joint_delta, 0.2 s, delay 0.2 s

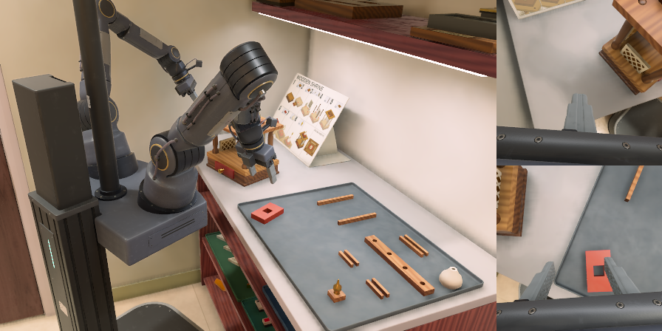R joints 88 25 87 144 96 -40 60, 333 -257 123, 38 2 -92, 3 -100 -1, 69. L joints 13 23 2 99 9 38 109, 528 245 187, 36 -36 -86, -76 -65 -4, 0. Torso joints 541. Base. Camera -566 -1025 707, 67 61 -42, 68 -73 1

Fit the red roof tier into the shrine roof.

R500592347510317495538500 L500500500500500499500500
